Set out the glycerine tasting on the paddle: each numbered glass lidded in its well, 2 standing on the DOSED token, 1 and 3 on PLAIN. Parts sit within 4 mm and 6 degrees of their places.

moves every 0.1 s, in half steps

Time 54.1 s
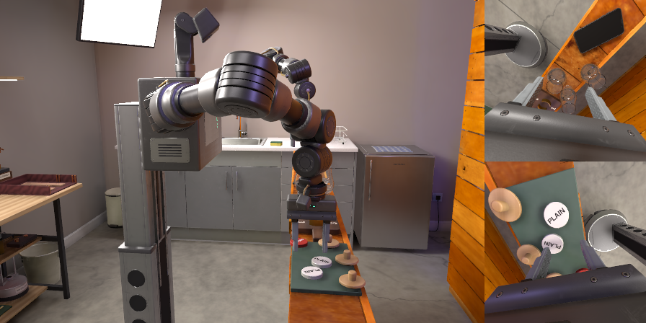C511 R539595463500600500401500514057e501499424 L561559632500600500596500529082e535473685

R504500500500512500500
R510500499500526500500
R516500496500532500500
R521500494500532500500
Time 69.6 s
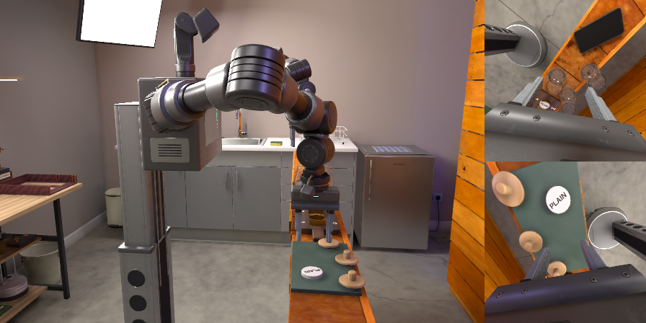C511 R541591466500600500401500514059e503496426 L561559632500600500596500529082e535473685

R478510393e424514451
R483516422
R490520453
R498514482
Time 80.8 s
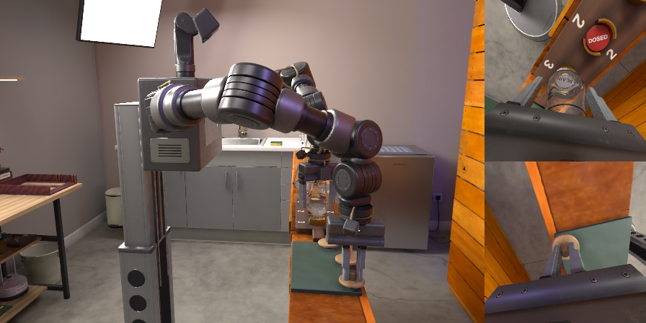C511 R556600436500600500401500514015e503503424 L555588527500600500596500529084e548495584

R501460514e496472502 L500448500
R499440536e497460506 L500418502
R498432562 L498404518
R496440584 L500410546
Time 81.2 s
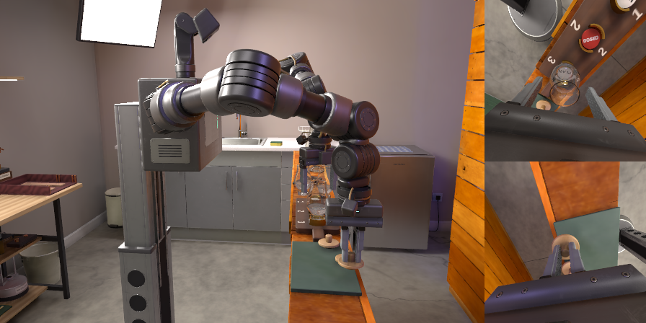C511 R556590442500600500401500514015e503497425 L556574528500600500596500529084e546485586

R499454598 L503438579
R500460606 L506470603e525456599
R500462606 L507496617e526466607
R500462606 L505504621e524478611
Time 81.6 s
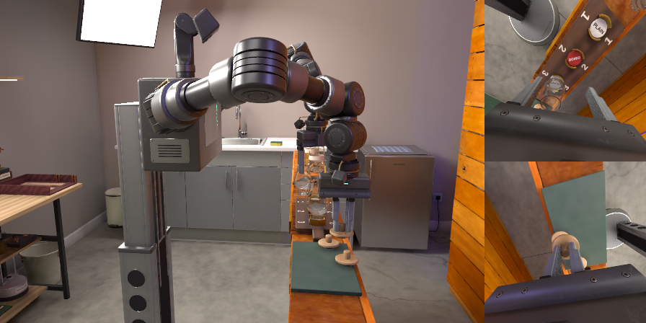C511 R556581462500600499401500514015e508491431 L556566546500600500596500529084e551476605

R498462604e538460550 L503504619e524490613
R496462604e539450558 L503504619e516494612
R498460604e537452558 L503502619
R498462604e539464560 L503504621
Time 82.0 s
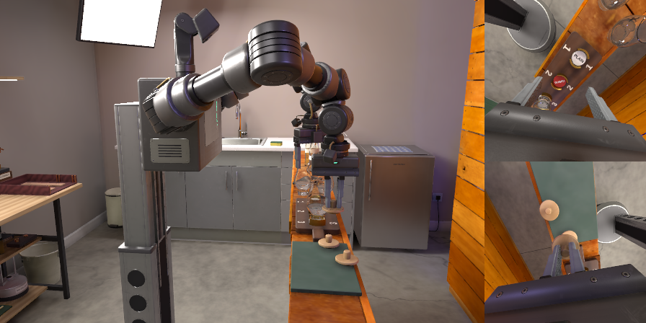C511 R556573483500600499401500514015e516483442 L557567570500600500596500529084e554475627

R498462604e536468562 L505504621
R498462602e536470568 L505504619
R498462602e534470569 L503502617
R498462604e531468575 L503502617
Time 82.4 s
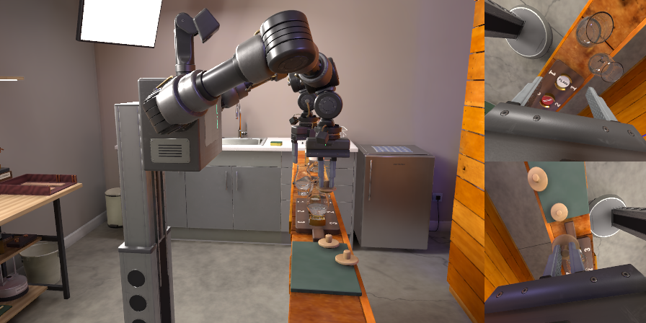C511 R556566504500600499401500514015e524477456 L558568594500600500596500529084e552475651

R498464602e522456582 L503504615
R499468600e518456584 L503508615
R498480582e516472568 L503514595
R499498556 L502522562
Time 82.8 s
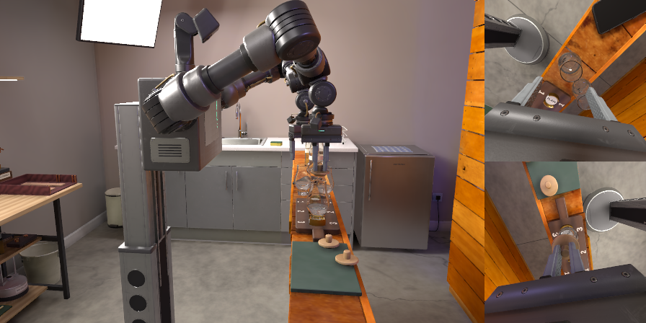C511 R555560523500600499401500514015e528469472 L559569616500600499596500529084e546477671

R500510526 L501520528
L501510506
L500502496
hold
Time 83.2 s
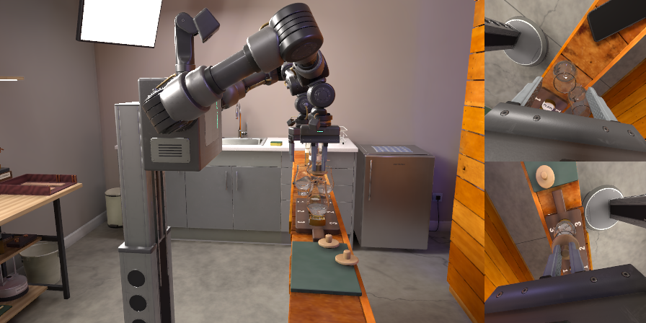C511 R555561527500600500401500515015e530470475 L559572619500600500596500529084e545479675

R498498502
hold
hold
L502500500
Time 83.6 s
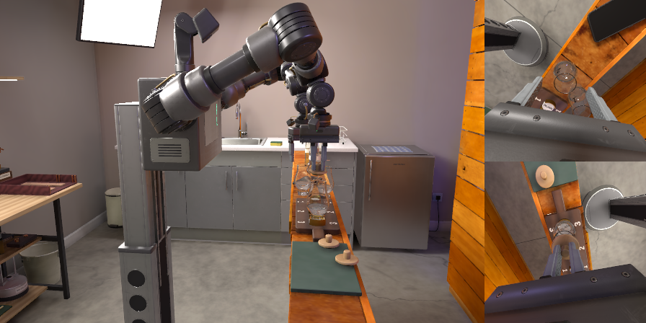C511 R555561527500600500401500514015e530470475 L559572620500600500596500529084e545479674

R502500498 L504500498
hold
hold
hold
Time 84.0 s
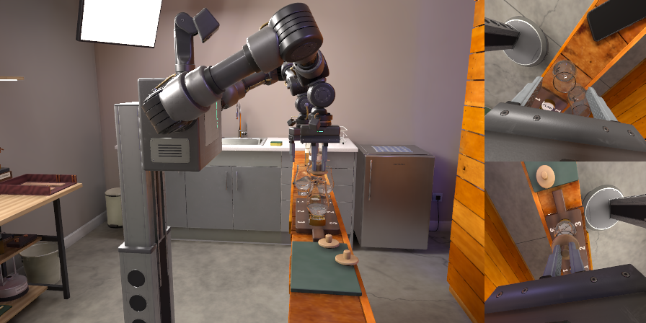C511 R555561527500600500401500514015e530470475 L559572620500600500596500529084e545480674

R500506502 L498524502
R500516500 L498552500
R500524498 L500578500
R500528498 L502586498
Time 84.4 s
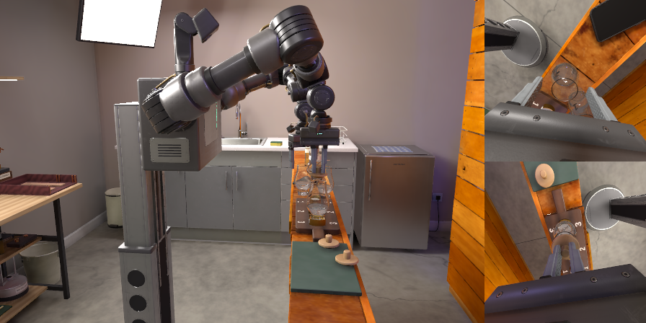C511 R555563527500600500401500514015e531472475 L559581620500600500596500529084e548486674

R500526500 L500578500
R500520500 L498562500
R498512502 L498538500
L498516500
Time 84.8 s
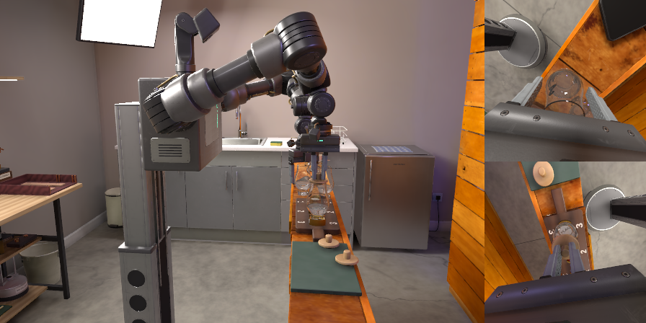C511 R556568527500600500401500514015e532475475 L559594620500600500596500529084e551495672

hold
R500500500
R500500500500500500518 L500500500500500500460
L500500500500500500460
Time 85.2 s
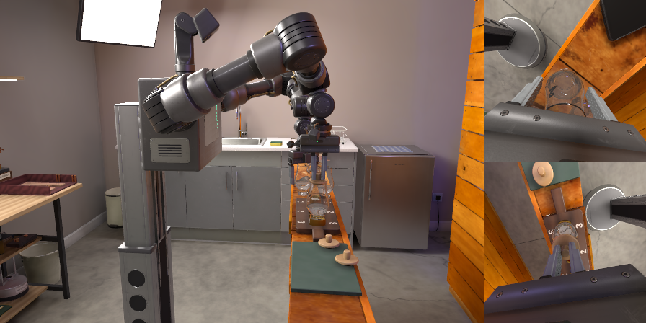C511 R555568527500600500401500514015e532475475 L559594620500600500596500529084e551496672

R500500500 L500500500500500500460
hold
L500498500500500500460
L500498500500500500490
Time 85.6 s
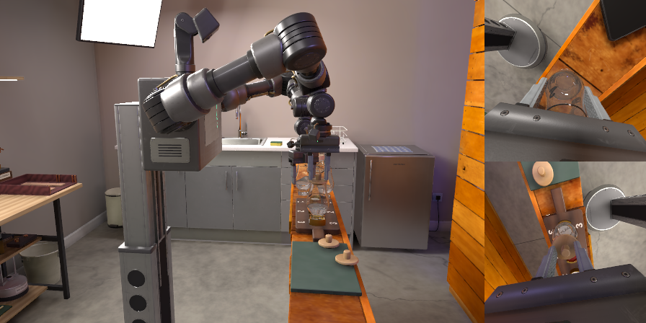C511 R555568527500600500401500514033e532475475 L559594620500600500596500529068e552496672

R500496500 L500496500500498500490
R500482500 L500488500500498500490
R501468494 L498472500e494476499
R501464466 L498446500e488458503
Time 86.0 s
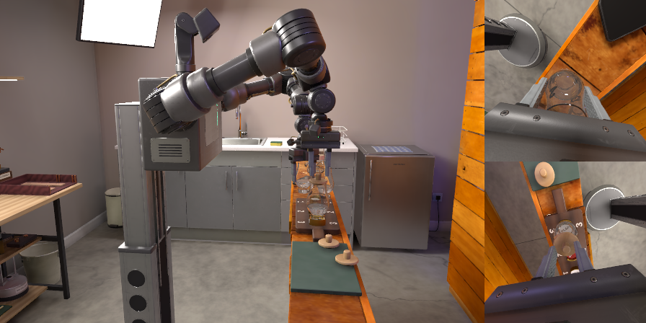C511 R556564526500600500401500514033e531473475 L559591620500600500596500529068e551494673

R502472434 L498420500e479442506
R505502404 L498400498e471432509
R506534392 L499392494e467426505
R509552388 L502392480
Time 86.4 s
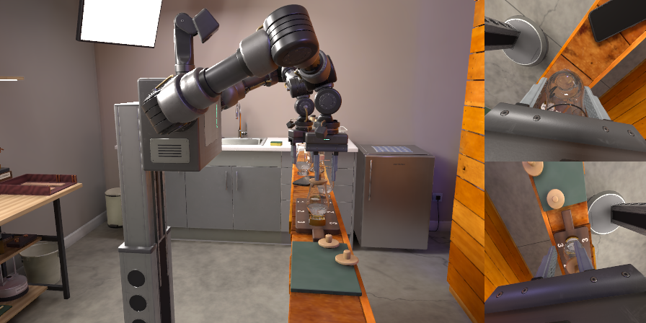C511 R557566508500600500401500514033e526473462 L559572619500600500596500529068e546481674

R510556390e473536423 L502404462
R510556390e472536431 L500438432
R508554390e470536435 L501474404
R508554388e470538439 L501498388
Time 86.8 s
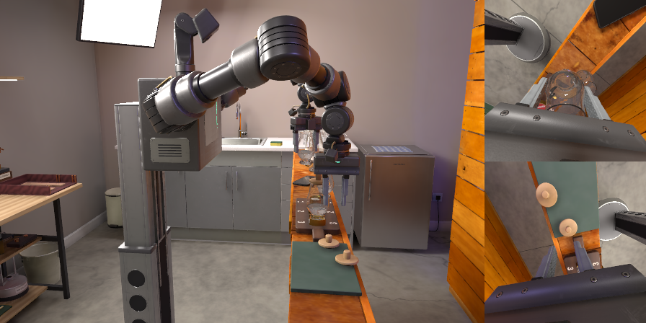C511 R559577486499600500401499514033e520481448 L559561605500600500596500529068e546471664

R510554388 L501506384
R508556394e471556443 L501516388
R507556406 L498528393
R504550432 L498536397
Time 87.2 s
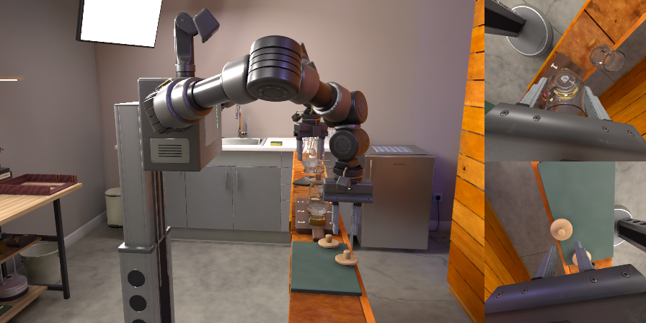C511 R560588466499600500401499514033e515491437 L559565583499600501596500529068e553473642

R504536462 L500540398
R501520486 L501544400e512530395
L499546401
L498546411
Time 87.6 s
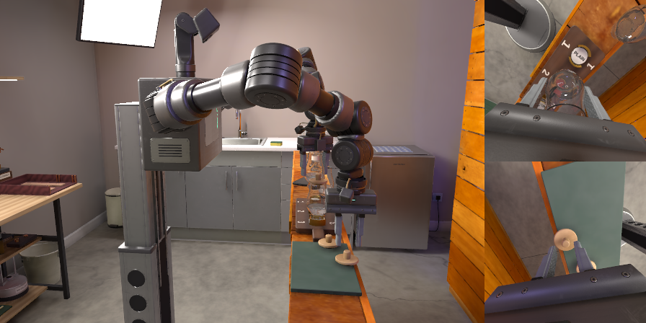C511 R561592463500600500401500514033e514495435 L559574562499600500596501529068e556480621

L499544424
L501536450
L500528474
L501514494
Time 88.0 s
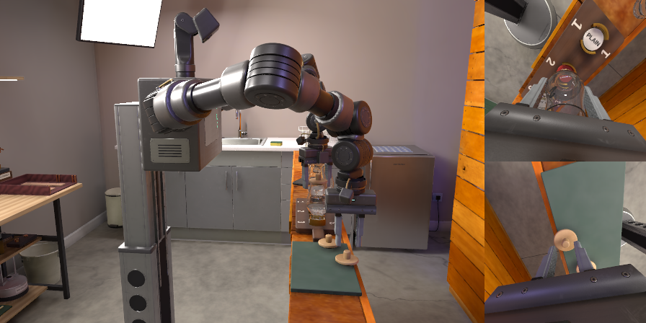C511 R561592463500600500401500514033e514495435 L559581553500600500596500529068e556486609

hold
hold
R498500500
hold
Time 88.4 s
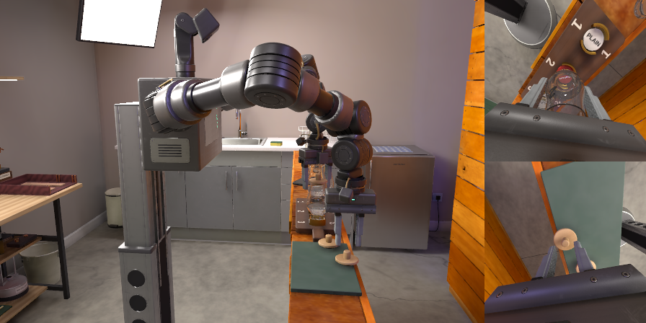C511 R561592463500600500401500514033e514495435 L559582553500600500596500529068e556487609

L500500500
hold
R498500500 L500500500
hold
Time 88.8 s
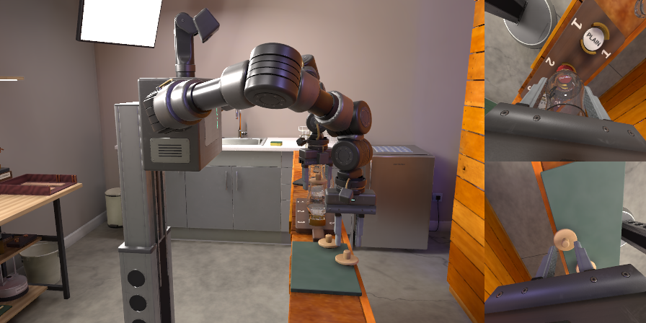C511 R561592463500600500401500514033e514495435 L559582553500600500596500529068e556487609

hold
hold
R500516500 L498510500
R500530500 L498522502
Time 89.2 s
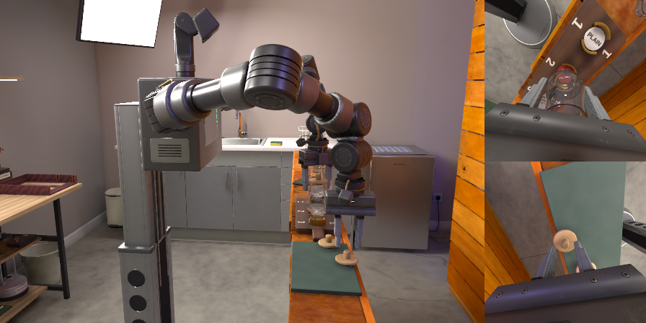C511 R561594463500600500401500514033e514495435 L559583553500600500596500529068e556488609

R500538500 L500530502
R500534500 L502526500
R498524500e501530494 L500518500
R500512500
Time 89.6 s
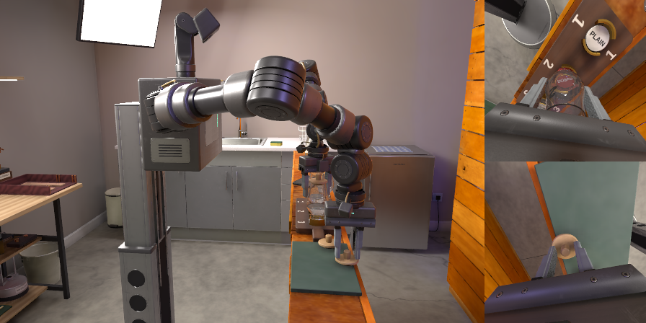C511 R561600462499600500401500514033e515500435 L559588553500600500596500529068e557492608

hold
hold
hold
R500500502500500500466 L500502500500502500516
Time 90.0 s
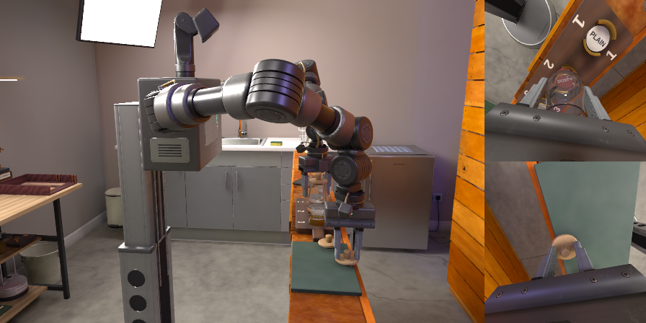C511 R561600462500600500401500514033e515502434 L559588553500600500596500529068e557492608

hold
hold
hold
hold
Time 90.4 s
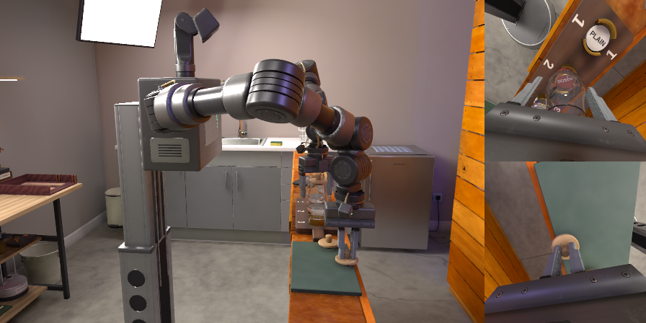C511 R561600463500600500401500514015e515502434 L559588553500600500596500529084e557492608

hold
R500490500 L500492502
R500476500 L500476502
R499452512 L500448500e489458505
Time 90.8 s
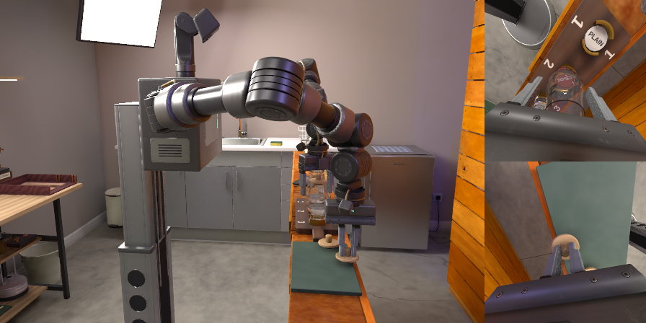C511 R561597463500600500401500514015e515501434 L559585553500600500596500529084e557490609

R497430532 L498418500e481436508
R497416556 L502404516
R497416578 L514412545
R498424590 L527442577
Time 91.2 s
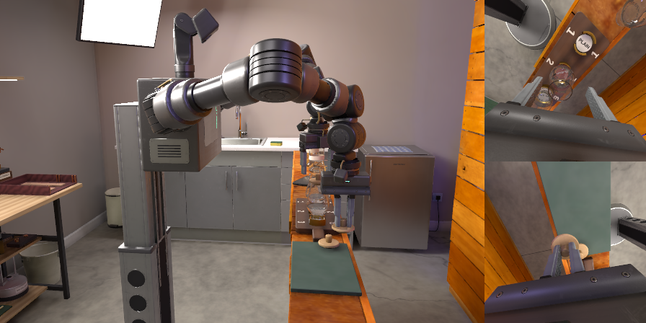C511 R560582474500600500401500514015e516492437 L561568558500600500596500528084e554478614

R501428597e525440551 L537476600
R503430597e523430558 L540498612
R499430594e520432562 L539506614
R497432594 L538506612
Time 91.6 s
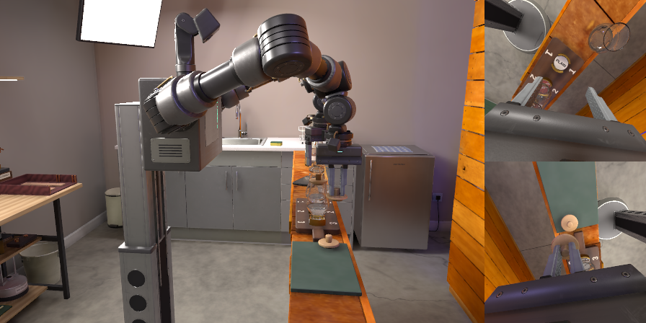C511 R560568493500600499401500514015e521480449 L569567580500600500596501529084e555476634

R495432596e516442568 L538506612
R497442600e515440576 L536508610
R498458606e520454582 L536510608
R499478612e528476583 L532516589
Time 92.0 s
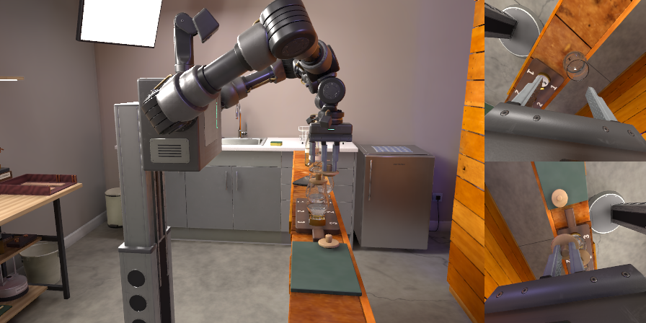C511 R559557514500600499401500514015e524469464 L576569602500600500596501529084e553477652

R499492616 L523522558
R499498616 L512520527
R497500614
R497502612
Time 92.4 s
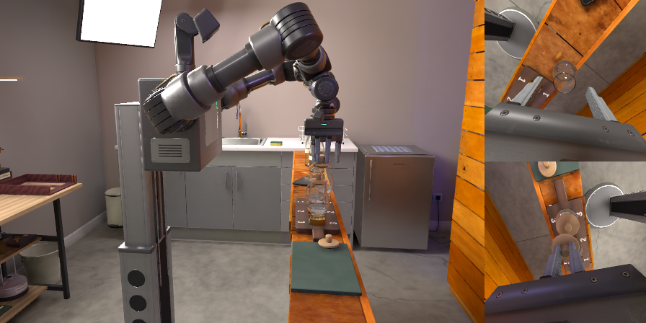C511 R559557537499600499401499514015e531468482 L578572607500600500596500529084e552480658

R496506610e519504594 L498500498
R498512590
R499522556
R500524524
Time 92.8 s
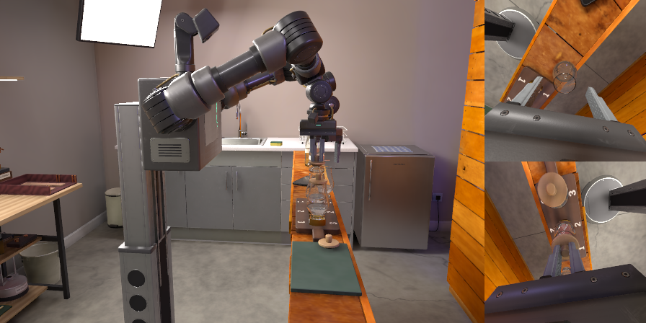C511 R559560553499600499401500514015e534470498 L578572608500600500596500529084e552480658

hold
R500504496
hold
hold
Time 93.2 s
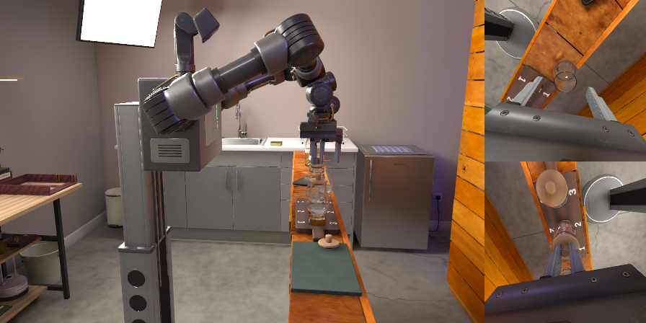C511 R559561552500600500401500514015e535472499 L578572607500600500596500529084e552480658

hold
L500500502
hold
L500498500
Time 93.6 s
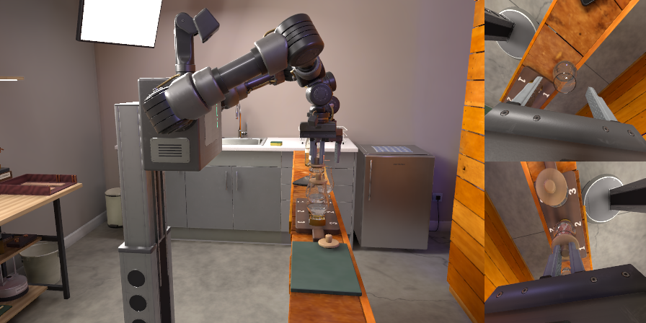C511 R559561553500600500401500514015e535472499 L578572607500600500596500529084e552480658

hold
hold
hold
R500508500 L498526500
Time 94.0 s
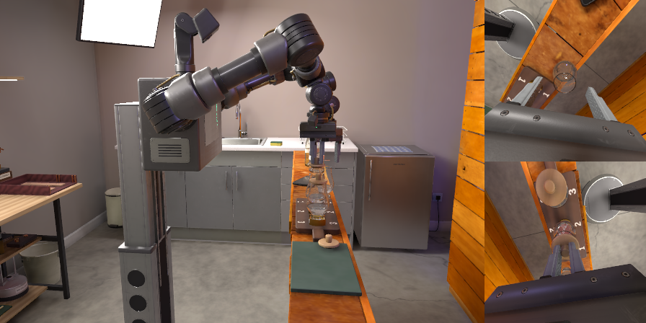C511 R559561553500600500401500514015e535472499 L578572607500600500596500529084e552480658

R500516500 L498552498e513528495
R500526498 L500578500e519546490
R500528500 L502584500e519552492
R500526500 L500580500e517550494
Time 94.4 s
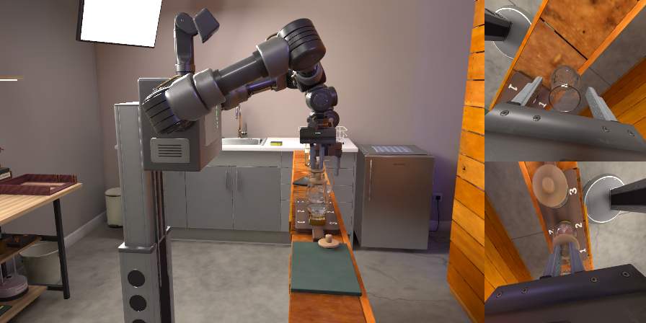C511 R559566552500600500401500514015e536474499 L578587607499600500596501529084e555488657

R500518500 L500562500
R498510500 L500536500
R498506500 L498516500
hold
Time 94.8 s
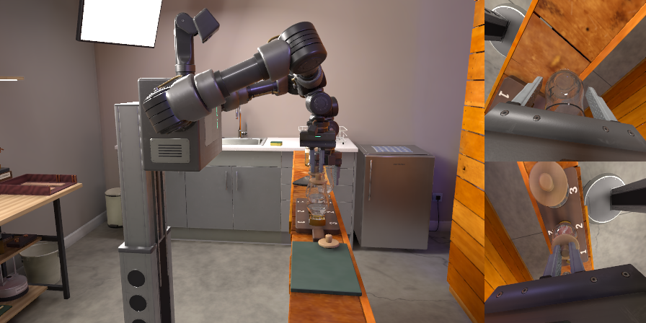C511 R559568553500600500401500514015e537476499 L578594607500600500596500529084e557494656

hold
hold
R500500500500500500518 L500498500500500500460
L500498500500500500460
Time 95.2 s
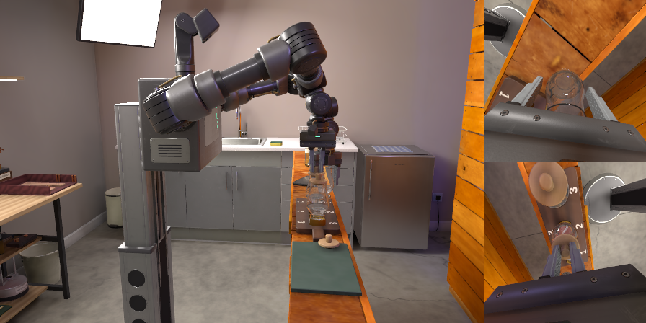C511 R559568553500600500401500514025e537476499 L578594607500600500596500529083e557494656

L500500500500500500460
L500500500500500500460
L500500500500500500490
L500500500500500500490
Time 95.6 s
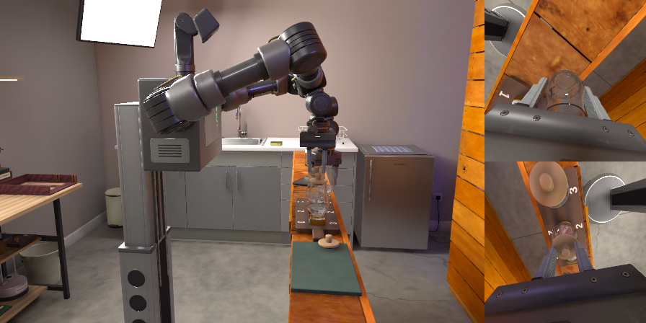C511 R559568552500600500401500514033e537476499 L578594607500600500596500529068e557494656

R500492500 L500498500500500500490
R500476500 L500494500
R500456484 L498484500
R496442455 L498474498
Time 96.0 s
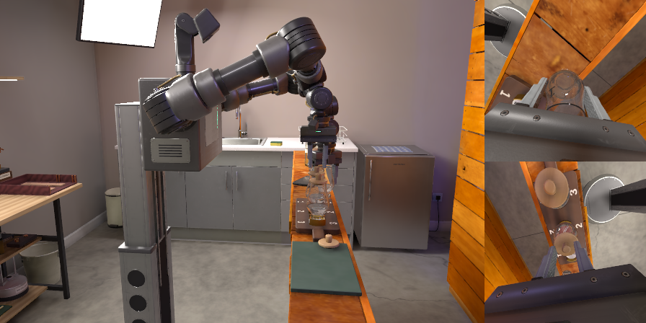C511 R559563551500600500401500514033e536474498 L578593607499600500596500529068e557493656

R493450423 L495464491
R492476395e473476407 L490456479
R491500381e472490397 L481456464
R492508375e470500393 L474464453
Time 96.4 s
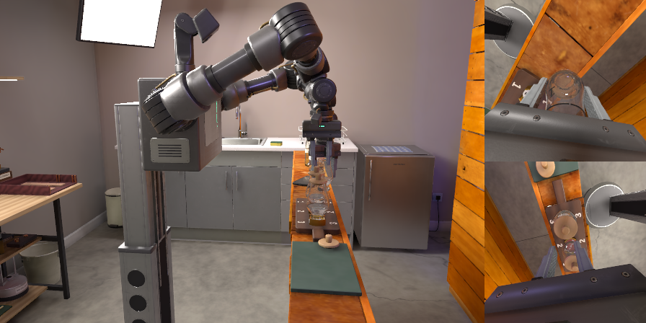C511 R558558530500600500401500514033e531469481 L576585603500600500596500529068e556488655

R492510377500500500500e468508397 L471474445
R493510379e461508400 L469480443
R493524385e464516410 L467484441
R494544395 L467484443
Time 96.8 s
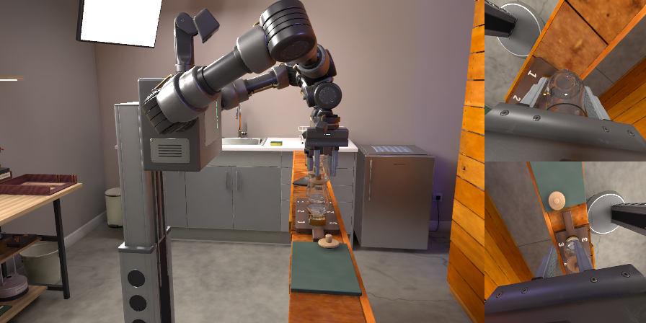C511 R556562507500600500401500514033e524471461 L570581591500600500596500529068e557485646

R494570409 L467486443
R495590425 L471492447
R498600440 L476498454
R497604447e503566466 L481504466
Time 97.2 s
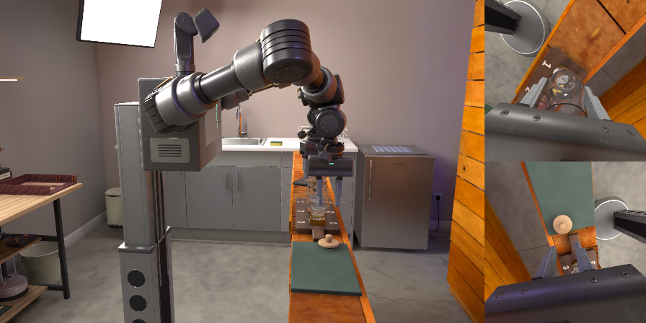C511 R556580492500600500401500514033e522482449 L564580581500600500596500529068e558484637

R498590460e504554478 L488506477
R496566476 L491508487
R499536490 L496506496
R498514498
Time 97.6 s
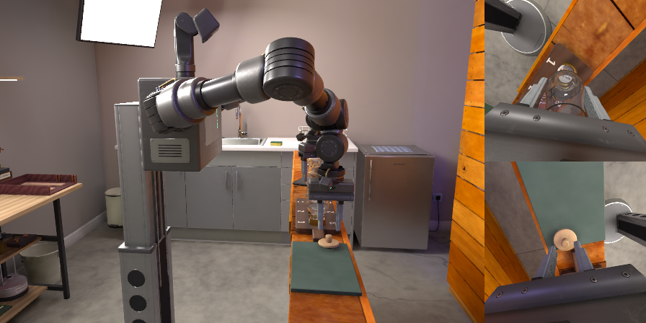C511 R555592487500600500401500514033e523491446 L563581579500600500596500529068e558486634

R500502500 L500500502
hold
hold
hold
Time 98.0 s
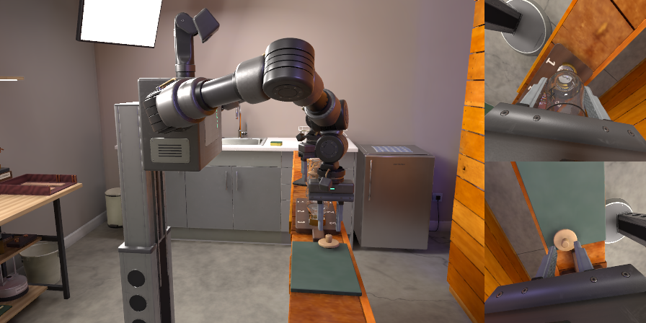C511 R555592487500600500401500514033e523492446 L563582579500600500596500529068e558486634

hold
hold
L500498500
hold
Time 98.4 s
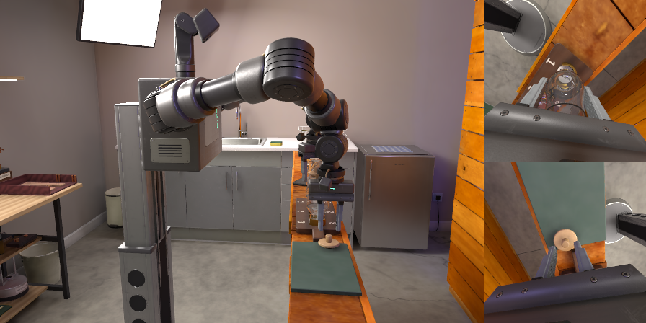C511 R555592487500600500401500514033e523491446 L563582579500600500596500529068e558486634

hold
R498516500 L500510500
R498532500 L500522502
R500540500 L500528502e505514494
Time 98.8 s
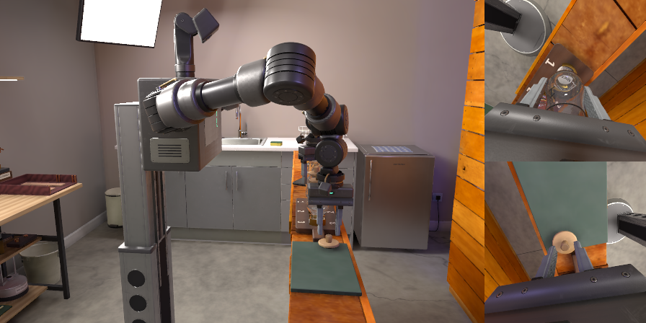C511 R555596487500600500401500514033e523494446 L563584579500600500596500529068e559487634

R502536500 L500526500
R500524502 L498516500
R498512500 L498508500
hold
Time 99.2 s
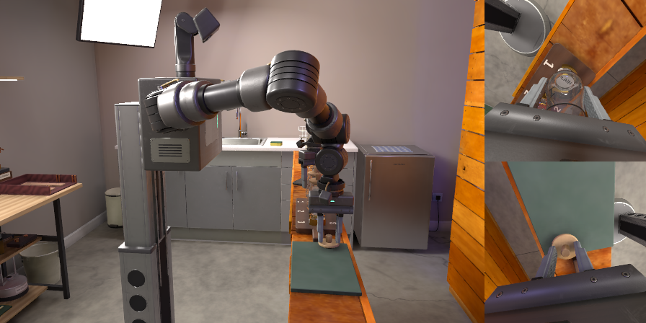C511 R555600487500600500401500514033e525497446 L563588579500600500596500529068e559489633

hold
R500500500500500500467 L500500500500500500516
R500500500 L500500500
hold
